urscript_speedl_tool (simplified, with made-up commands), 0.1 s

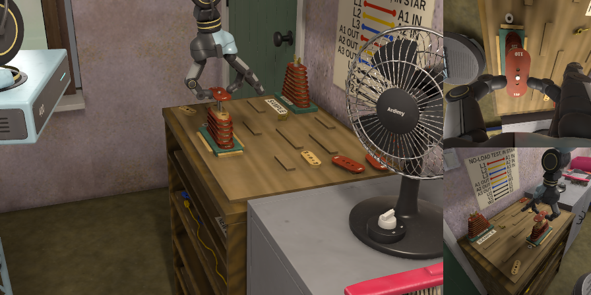R -11 489 1380, 13 99 6, 95 -14 29, 36, tips 0 -31 157, 30 105 172, 0 29 160, -30 101 174. Camera 642, -1 42 91, 100 1 0

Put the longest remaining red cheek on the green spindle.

speedl(in_tool([0.002, -0.005, 0.027, 0.00, 0.00, 0.00]), a=5)
rq_move(219)
set_thumb([0.000, 0.000, 0.000])
set_index([0.000, 0.000, 0.000])
set_middle([0.000, 0.000, 0.000])
set_ring([0.000, 0.000, 0.000])
